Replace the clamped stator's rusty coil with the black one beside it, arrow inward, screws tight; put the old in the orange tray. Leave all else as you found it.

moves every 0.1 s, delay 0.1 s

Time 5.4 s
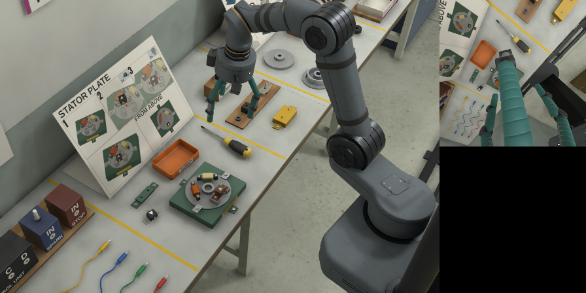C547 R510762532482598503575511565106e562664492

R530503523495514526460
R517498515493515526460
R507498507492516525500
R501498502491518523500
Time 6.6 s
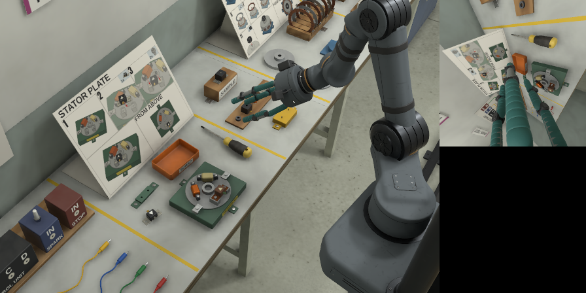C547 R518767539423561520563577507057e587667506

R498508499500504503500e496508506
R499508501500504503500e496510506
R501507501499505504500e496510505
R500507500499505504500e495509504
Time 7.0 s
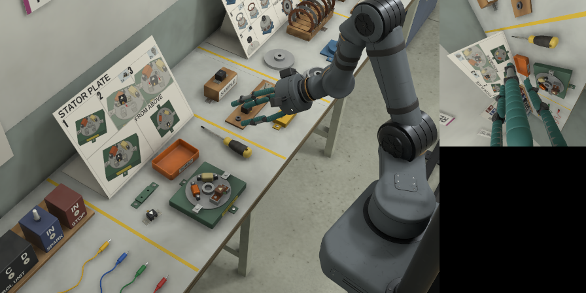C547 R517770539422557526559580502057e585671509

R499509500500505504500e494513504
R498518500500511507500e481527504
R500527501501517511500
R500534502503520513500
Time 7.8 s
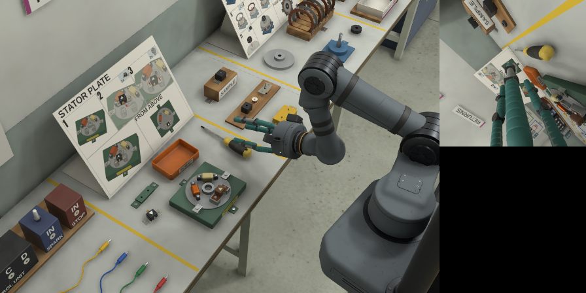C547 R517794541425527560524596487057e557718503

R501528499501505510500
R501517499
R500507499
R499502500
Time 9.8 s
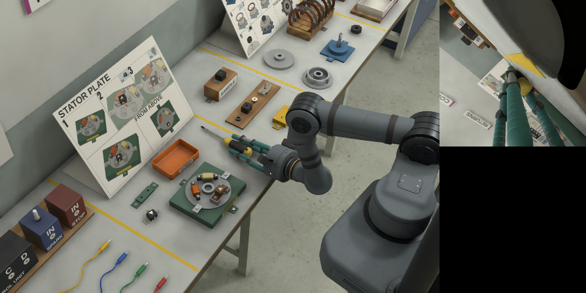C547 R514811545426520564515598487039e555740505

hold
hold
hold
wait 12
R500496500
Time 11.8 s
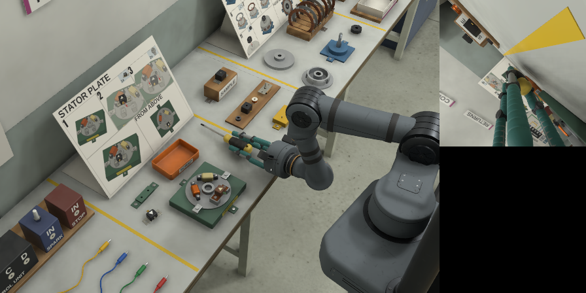C547 R514803546425523562515597482038e556726508

R504450516473494505500
R506460522468492507500
R508472525466490507500e570444538
R509481527468490505500e563466527
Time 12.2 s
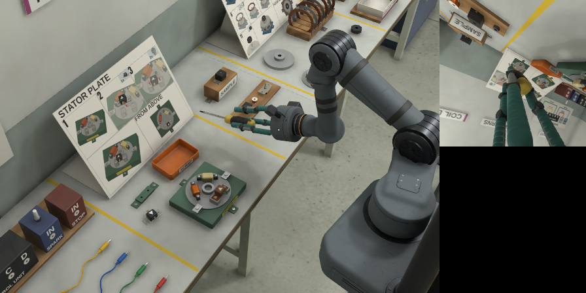C547 R516785553418540542512583445038e579694525

R509487528472491502500
R507489527474492500500
R503489523473494497500e511496516
R501487515473496493500e498495511
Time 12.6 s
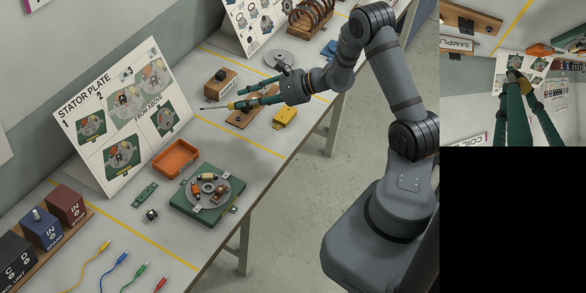C547 R518779563414550509521552417038e592689534

R499486496475498488500
R498483478478501485500
R494479464482506482500
R490478455484509479500
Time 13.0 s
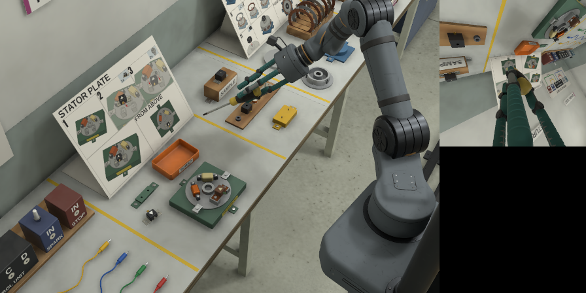C547 R518773560425565488528515405038e587680528

R485478448487513476500
R482479444490516474500e463464436
R479481444493519474500e456471432
R476485445494521474500e453482434
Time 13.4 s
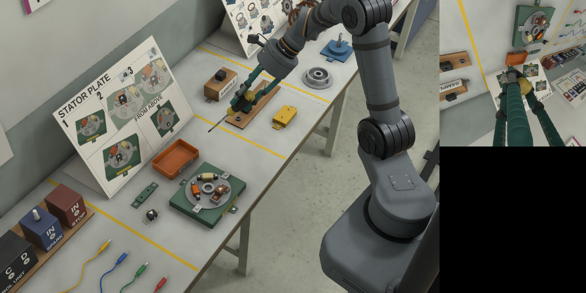C547 R513763539449586489508492401038e573665501

R475488447495523474500e451491441
R476491448494524474500e450499454
R479494453495523476500e455504470
R484498463496519481500e464506484
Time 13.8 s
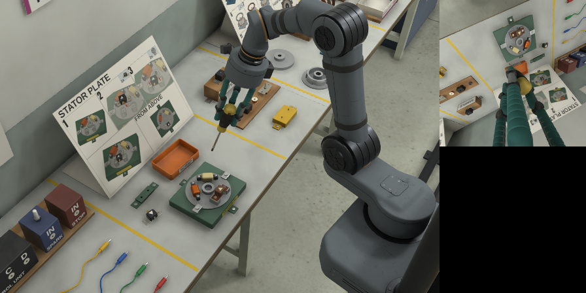C547 R503758517482598495470490405038e553664482

R490503476496513488500e475506493
R496510488497506495500
R499512495
hold
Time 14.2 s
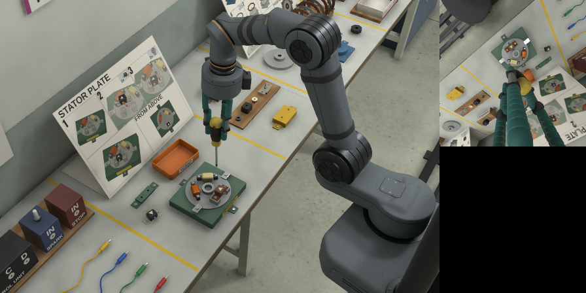C547 R500761509497600494454493412038e545666480

R500501499
hold
hold
hold
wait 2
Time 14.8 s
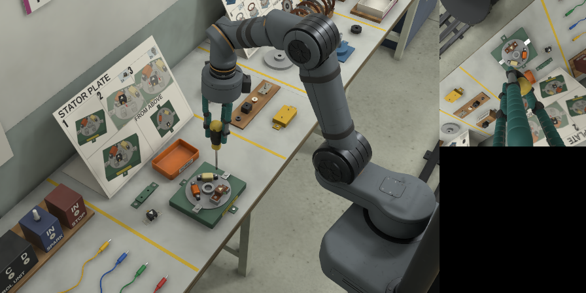C547 R500762509496600493454492412038e546666480

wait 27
R501500497500503500500
R503500494500506500500
R505501489500509500500
R507502485500512500500
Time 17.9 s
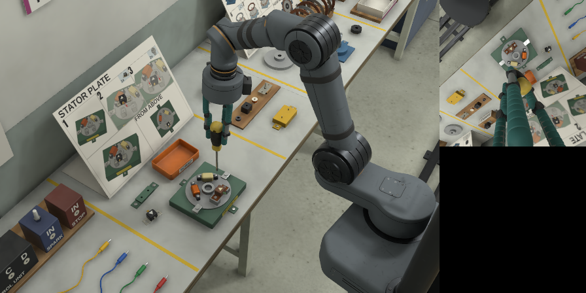C547 R501762507496600494449492415038e547665478

R508502483500515500500
R509503482499515500500
R508507485499513499500
R505511489500510499500
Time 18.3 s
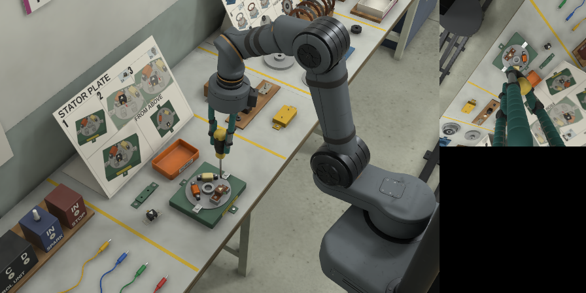C547 R504763500494600494432492427038e550662472

R502511494500505500500
R501508498500502500500
R501504500
R501503500500496500500
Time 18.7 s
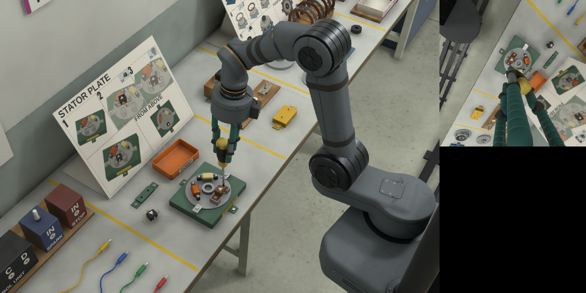C547 R505768497495600495426492433038e549663471

R500502501500477500500
R500501502500456500500
R500501502500446500500
R500501502500444500500
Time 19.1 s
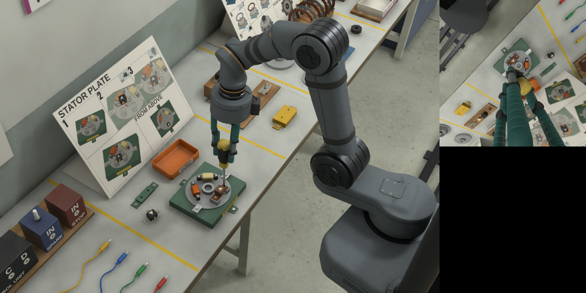C547 R505768498497600493462492408038e548664475

R499501502501444500500
R499501501501444500500
R499501501500444500500
R498501501500444501500
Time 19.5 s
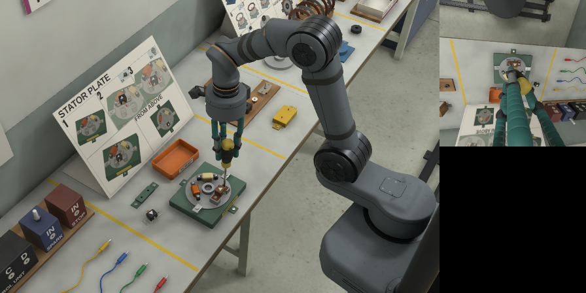C547 R505768499504600493543492410038e546665478

R498501500500444501500
R498501499501444501500
R498501499500444501500
R498501499500444500500
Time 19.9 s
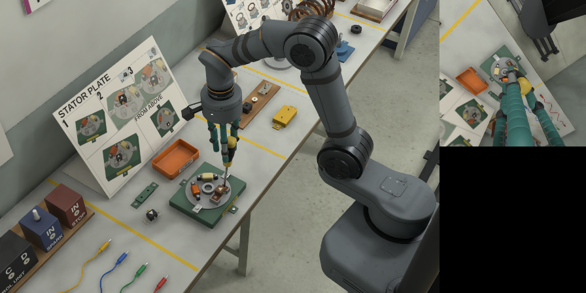C547 R504768499507600498595492471038e545665478

R498501499500444500500
R498501498500444501500
R499501498499444501500
R499501498499444500500
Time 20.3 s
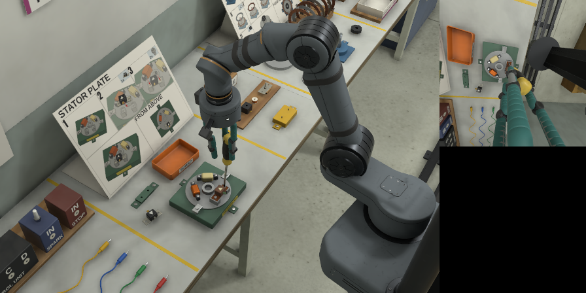C547 R504768498507600504585492551038e547665477

R499501497500445500500
R500501497500445500500
R500501498500444500500
R500501499499444500500
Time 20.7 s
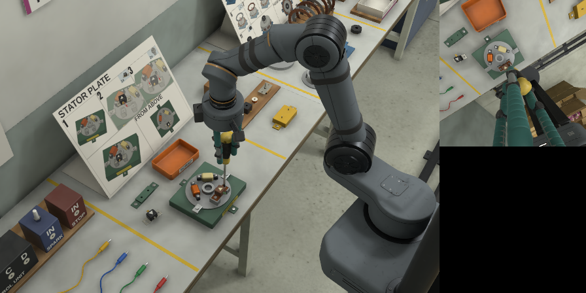C547 R504768497502600508519492598038e551664477

R501501499499445500500
R501501499500445500500
R501501499500445500500
R501501499500444500500
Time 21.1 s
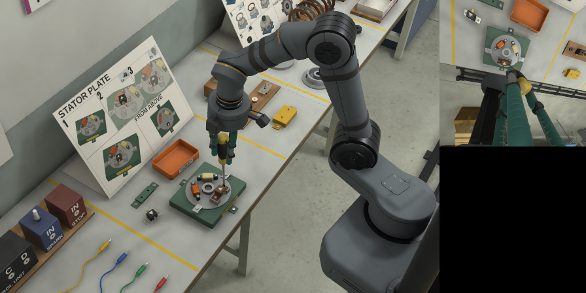C547 R505768497496600506440492580038e556663479

R501501500500444500500
R501501500500445500500
R501501501500445500500
R501501501500448500500
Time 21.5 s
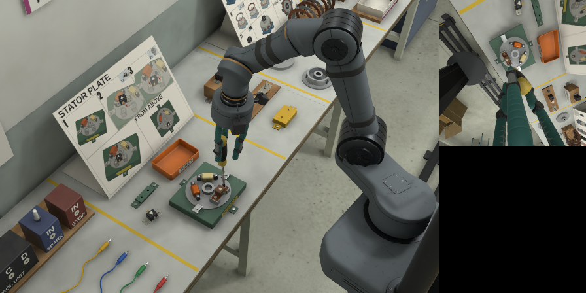C547 R505768497493600501401493510038e559664483

R500501500499467501500
hold
R500501499500499500500
hold
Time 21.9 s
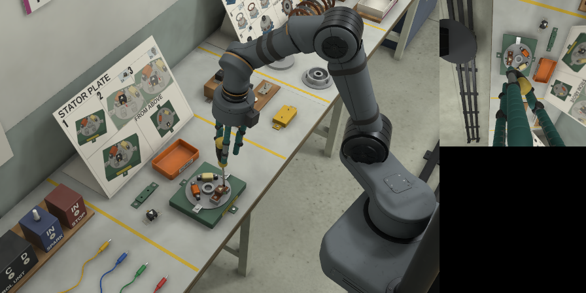C547 R506768497493600498405492470038e559664484

hold
R500501500
hold
hold
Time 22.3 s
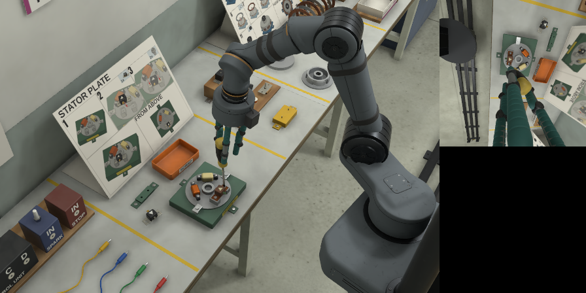C547 R506768497493600498405493470038e559664484

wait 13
R500497500
R501494501499504500500
R500494500499523500500
R499497500500544500500
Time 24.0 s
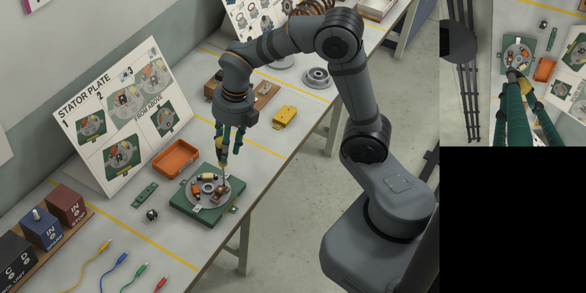C547 R506766497493600498403492477038e560664483

R498499499500553500500
R498500499499555500500
R498500500499555500500
R498500501500555500500
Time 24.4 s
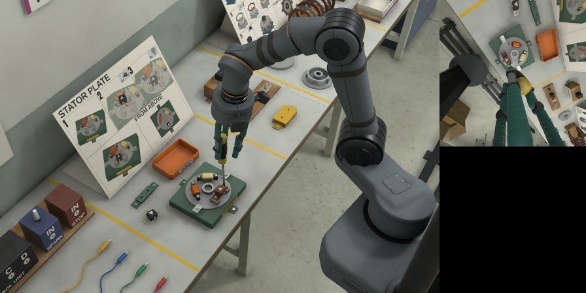C547 R505766497493600503415493552038e558663480

R499500501500555499500
R499500501500555500500
R499500502500555500500
R500500501500555500500
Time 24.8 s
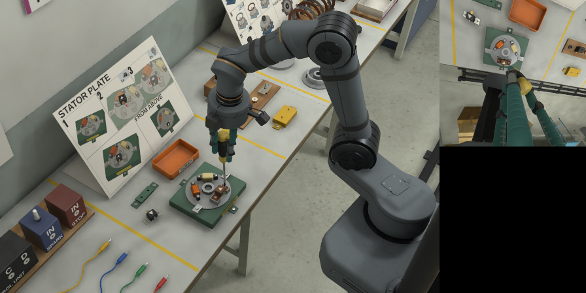C547 R504766498499600507480493598038e554663477

R500500501500555500500
R500500502500555500500e491503502
R500500502500555500500
R501500502500554500500
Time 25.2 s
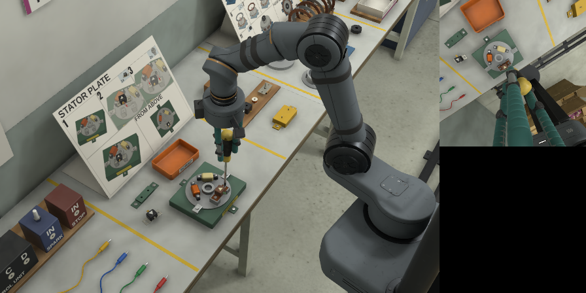C547 R504766498505600506559492581038e549664477

R501500501500555501500
R501500501500555501500
R502500501500555500500
R502500501500555500500
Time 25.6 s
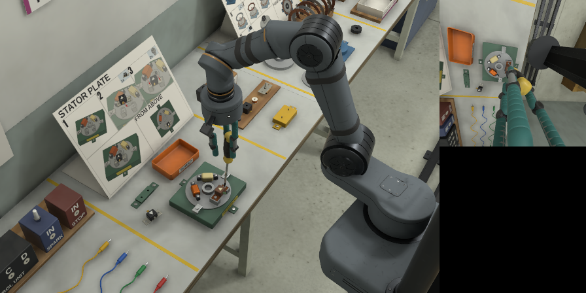C547 R505766499507600500599493512038e547665478

R501500500500554500500
R502499500500554500500
R502499500500555500500
R502500499499555500500
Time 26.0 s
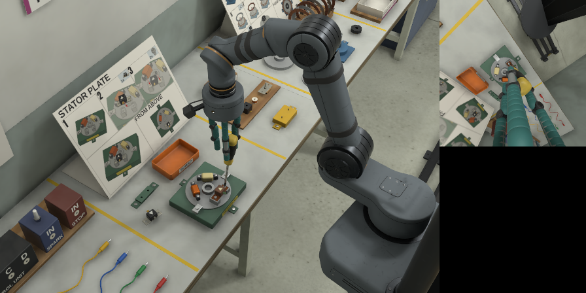C547 R506766499506600495576492435038e547664478

R501500499499555500500
R501500499500551500500
R501499499500532499500
R501499499500511499500
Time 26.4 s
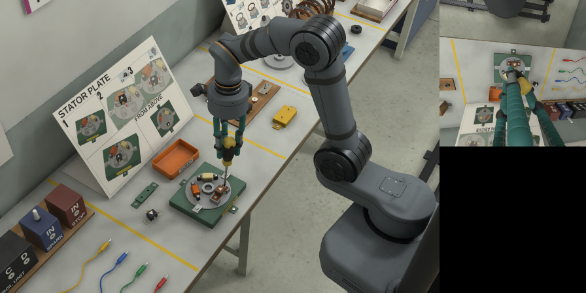C547 R506766498500600492510492401038e548664476

hold
hold
hold
hold
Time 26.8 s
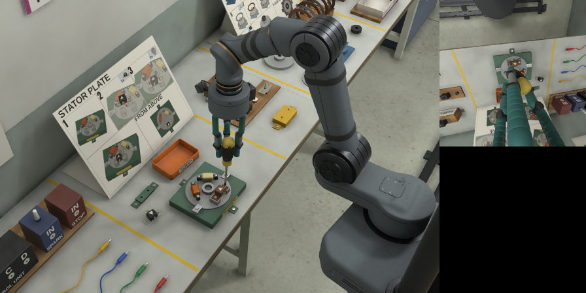C547 R506766498501600492506492401038e548664476

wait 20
R499500500
R498501499
R498504499
R499506500500496500500
R500505501500477500500
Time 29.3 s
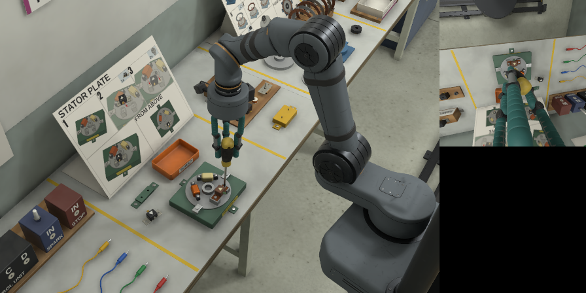C547 R505767498501600492507492401038e547664476

R500502501500456500500
R499501502500446500500
R498501502500444500500
R498502501501444500500
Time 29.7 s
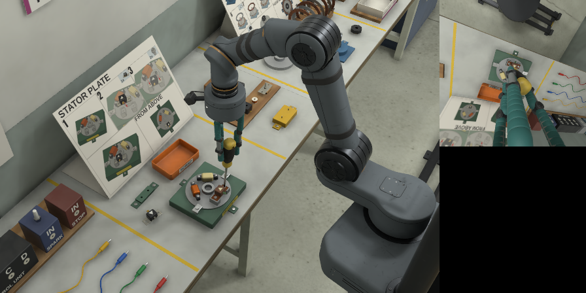C547 R505768499505600494565492424038e545665478

R498502500501444501500
R499502500500444501500
R498502500500444501500
R498502500500444500500
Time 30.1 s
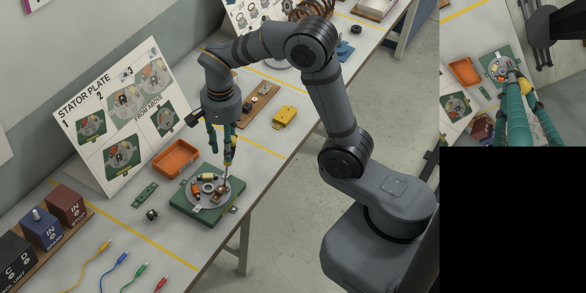C547 R504768499508600500600492497038e545665478

R498501499500444500500
R499501498500444500500
R499501498500444501500
R500501498500444501500
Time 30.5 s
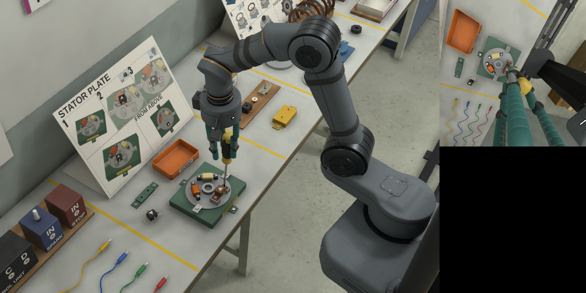C547 R504768498506600506569492572038e548664477

R500501498500444500500
R500501498500444500500
R500501499500445499500
R501501499500445500500
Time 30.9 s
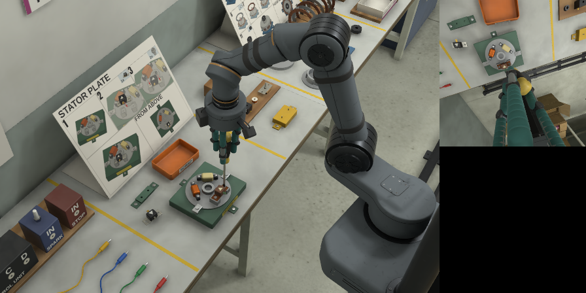C547 R504768497499600508492492599038e553663477

R502501499500444500500
R502501499500444500500
R502501500500445499500
R502501500500445499500
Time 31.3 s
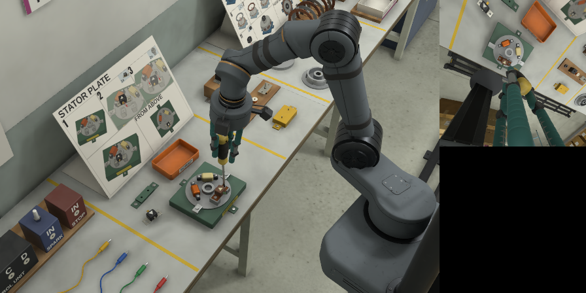C547 R505768497493600505421492561038e558663480

R502501501501444499500
R502501501501444500500
R502501502501449500500
R501501501501468500500
